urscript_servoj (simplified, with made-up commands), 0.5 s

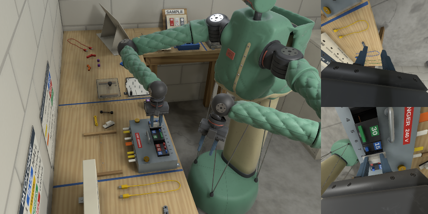R joints 73 33 -82 115 -104 95 13, 652 -18 100, 0 0 -100, 92 -39 0, 31. L joints 85 69 -82 127 -106 87 -87, 669 351 232, 30 5 -95, -57 81 -13, 39. Torso joints 729. Base. Camera 1388 973 1137, -49 -63 -60, -82 58 5
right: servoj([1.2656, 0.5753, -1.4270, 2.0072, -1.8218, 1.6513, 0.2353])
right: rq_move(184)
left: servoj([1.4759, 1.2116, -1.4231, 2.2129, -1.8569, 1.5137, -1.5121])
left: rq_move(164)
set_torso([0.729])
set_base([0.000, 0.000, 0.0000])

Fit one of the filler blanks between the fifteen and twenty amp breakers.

right: servoj([1.2562, 0.5725, -1.4344, 1.9996, -1.8348, 1.6422, 0.2316])
right: rq_move(207)
set_base([0.000, 0.000, -0.0003])
